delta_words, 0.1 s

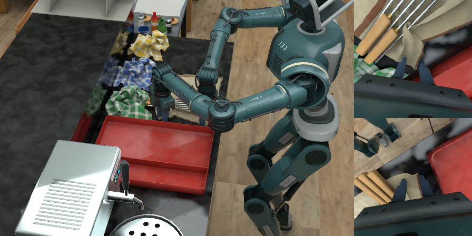R 119 1346 1474, -1 100 0, -43 -1 -90, 34. L -41 1346 1492, -1 100 0, 49 0 -87, 33. Base. Camera 1359, 1 67 74, 100 -1 0

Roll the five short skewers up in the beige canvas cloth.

R down 1 away 1 close 5 L left 1 down 1 away 1 tipaway 0 close 5
